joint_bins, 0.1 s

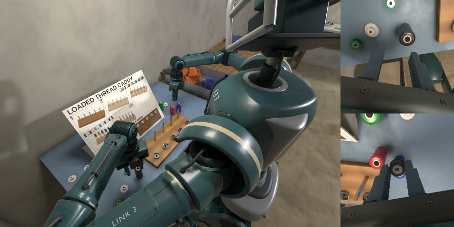R joints 77 50 -82 109 81 -89 40, 437 -205 102, 2 1 -100, 32 -95 -1, 24. L joints 79 74 -89 139 81 -86 41, 298 258 104, 0 0 -100, -41 -91 0, 40. Torso joints 401. Base. Camera 13 424 656, 44 -60 -67, -81 -59 0

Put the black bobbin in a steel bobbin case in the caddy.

126 131 127 145 127 127 142 38 125 141 126 124 126 134 113 92 128 128 128 128
